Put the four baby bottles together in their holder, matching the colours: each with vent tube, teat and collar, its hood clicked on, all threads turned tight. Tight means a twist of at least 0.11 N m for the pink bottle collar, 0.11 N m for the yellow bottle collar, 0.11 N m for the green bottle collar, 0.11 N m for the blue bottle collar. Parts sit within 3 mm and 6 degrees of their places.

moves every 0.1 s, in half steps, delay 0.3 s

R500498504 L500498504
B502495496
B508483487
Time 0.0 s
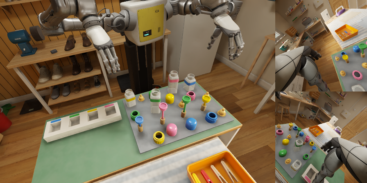C542 R465574382500600500551500414104t509490633i525612635m507613635r489613631e381548448 L585581401500600500449500586103t509510633i525388635m507387635r489387631e628561487

B515471477
B518464472
B516467474
B510478483
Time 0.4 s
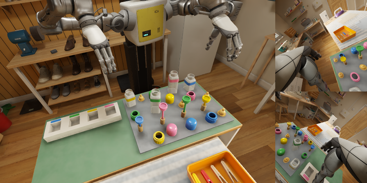C542 R459573381499600500549500413104t509490633i525612635m507613635r489613631e378548447 L580581396499600499451500587103t509510633i525388635m507387635r489387631e625561482

hold
hold
L514496512
hold
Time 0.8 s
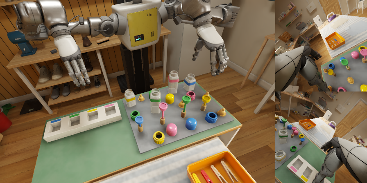C542 R438576369501600501543501410104t509490633i525612635m506613635r489613631e363548444 L560582377501600501457499590103t509510633i525388635m507387635r489387631e612561461

hold
hold
hold
hold
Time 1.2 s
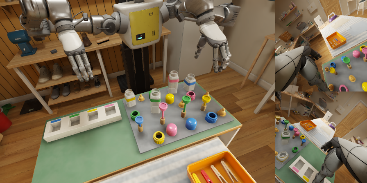C542 R440575372500600500543500410104t509490633i525612635m507613635r489613631e363548445 L562581380500600500457500590103t509510633i525388635m507387635r489387631e612561461

hold
hold
hold
Rr500493501
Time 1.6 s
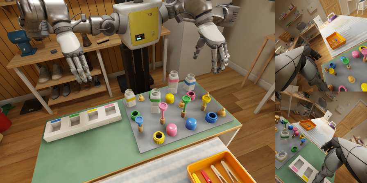C542 R440574372500600500543500410104t509490633i525612635m507613635r489613631e363548444 L562581380500600500457500590103t509510633i525388635m507387635r489387631e612561461

Rr499465497
Ri501500500r500436470
Rr500443450
Rr503472448
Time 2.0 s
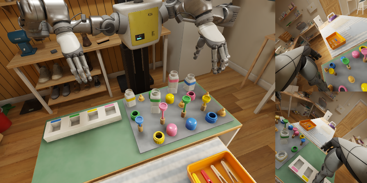C542 R440575372500600500543500410104t509490633i525612635m507613635r489607632e363548445 L562581379500600500457500590103t509510633i525388635m507387635r489387631e612561461

hold
hold
Rr500500497
R503494506 L505498509
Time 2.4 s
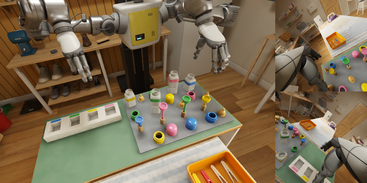C542 R440574372500600500543500410104t509490633i526612635m507613635r489543578e363548444 L562581380500600500457500590103t509510633i525388635m507387635r489387631e612561461

R507490507 L513498519500498500500
R522496513 L525498537500494500500e527488523
R543518521 L540498559500492500500e552472546
R562542528500502500500t501505501i500496501m500497500 L553496578500490500500e562464560
